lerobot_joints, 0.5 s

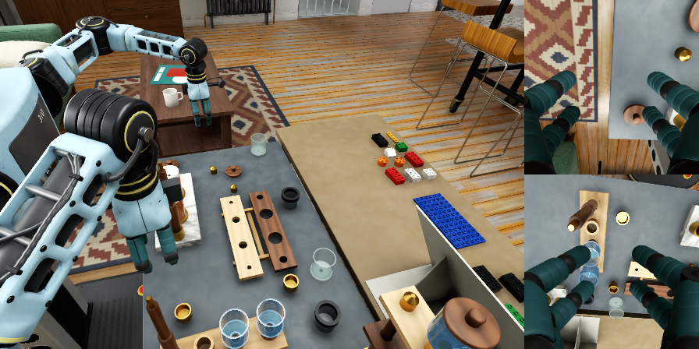R joints 117 77 -82 125 116 -112 -45, 332 -288 325, 0 2 -100, -15 99 2, 35, tips 19 -26 131, 19 26 131, -19 26 131, -19 -25 131. L joints 106 73 -109 104 -86 86 -56, 452 361 150, 0 0 -100, 6 -100 0, 61, tips 19 38 131, 19 -39 131, -19 -39 131, -19 39 131. Torso joints 583. Base. Camera 408 -603 731, 20 72 -67, 97 -25 2
{"right_j1.pos": 116.6, "right_j2.pos": 77.5, "right_j3.pos": -82.2, "right_j4.pos": 125.3, "right_j5.pos": 116.2, "right_j6.pos": -112.4, "right_j7.pos": -44.8, "right_grip.pos": 31, "right_thumb_x.pos": 18.9, "right_thumb_y.pos": -25.6, "right_thumb_z.pos": 130.6, "right_index_x.pos": 18.6, "right_index_y.pos": 25.6, "right_index_z.pos": 131.2, "right_middle_x.pos": -18.6, "right_middle_y.pos": 25.5, "right_middle_z.pos": 130.9, "right_ring_x.pos": -18.6, "right_ring_y.pos": -25.2, "right_ring_z.pos": 130.8, "left_j1.pos": 106.0, "left_j2.pos": 72.9, "left_j3.pos": -108.5, "left_j4.pos": 104.3, "left_j5.pos": -86.4, "left_j6.pos": 85.7, "left_j7.pos": -56.3, "left_grip.pos": 55, "left_thumb_x.pos": 18.6, "left_thumb_y.pos": 38.5, "left_thumb_z.pos": 130.7, "left_index_x.pos": 18.6, "left_index_y.pos": -38.6, "left_index_z.pos": 131.0, "left_middle_x.pos": -18.6, "left_middle_y.pos": -38.8, "left_middle_z.pos": 130.9, "left_ring_x.pos": -18.6, "left_ring_y.pos": 38.5, "left_ring_z.pos": 131.0, "t1.pos": 583.1, "forward.pos": 0.0, "left.pos": 0.0, "turn_left.pos": 0.0}

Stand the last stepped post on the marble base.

{"right_j1.pos": 113.1, "right_j2.pos": 86.2, "right_j3.pos": -82.6, "right_j4.pos": 126.4, "right_j5.pos": 110.6, "right_j6.pos": -113.2, "right_j7.pos": -60.8, "right_grip.pos": 31, "right_thumb_x.pos": 18.9, "right_thumb_y.pos": -25.6, "right_thumb_z.pos": 130.6, "right_index_x.pos": 18.6, "right_index_y.pos": 25.6, "right_index_z.pos": 131.1, "right_middle_x.pos": -18.6, "right_middle_y.pos": 26.0, "right_middle_z.pos": 130.8, "right_ring_x.pos": -18.6, "right_ring_y.pos": -25.3, "right_ring_z.pos": 130.7, "left_j1.pos": 106.0, "left_j2.pos": 72.8, "left_j3.pos": -108.6, "left_j4.pos": 104.2, "left_j5.pos": -86.5, "left_j6.pos": 85.8, "left_j7.pos": -56.2, "left_grip.pos": 55, "left_thumb_x.pos": 18.6, "left_thumb_y.pos": 38.7, "left_thumb_z.pos": 130.7, "left_index_x.pos": 18.6, "left_index_y.pos": -38.8, "left_index_z.pos": 131.0, "left_middle_x.pos": -18.6, "left_middle_y.pos": -39.6, "left_middle_z.pos": 130.9, "left_ring_x.pos": -18.6, "left_ring_y.pos": 38.9, "left_ring_z.pos": 131.0, "t1.pos": 583.1, "forward.pos": 0.0, "left.pos": 0.0, "turn_left.pos": 0.0}
